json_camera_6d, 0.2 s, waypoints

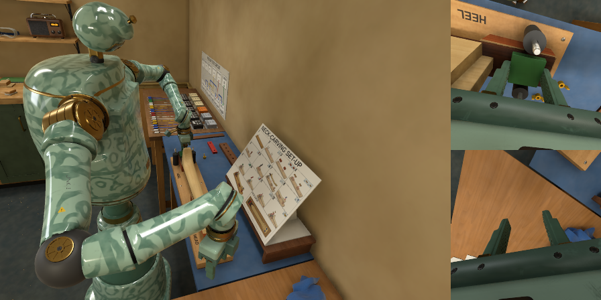R -22 293 634, -8 86 51, 47 -42 78, 53. L -217 14 1304, -6 85 52, -32 -51 80, 49. Base. Camera 1656, 8 -86 -51
{"right": {"position": [-0.022, 0.293, 0.634], "rotation": [-0.880, -0.296, 0.371, 0.469, -0.418, 0.778], "gripper": 0.053}, "left": {"position": [-0.217, 0.014, 1.304], "rotation": [-0.946, 0.115, -0.302, -0.317, -0.514, 0.797], "gripper": 0.049}, "base": [0.000, 0.000, 0.000]}

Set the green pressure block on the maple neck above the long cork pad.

{"right": {"position": [-0.021, 0.294, 0.634], "rotation": [-0.880, -0.294, 0.373, 0.469, -0.416, 0.779], "gripper": 0.053}, "left": {"position": [-0.217, 0.013, 1.304], "rotation": [-0.945, 0.106, -0.309, -0.318, -0.510, 0.799], "gripper": 0.058}, "base": [0.000, 0.000, 0.000]}
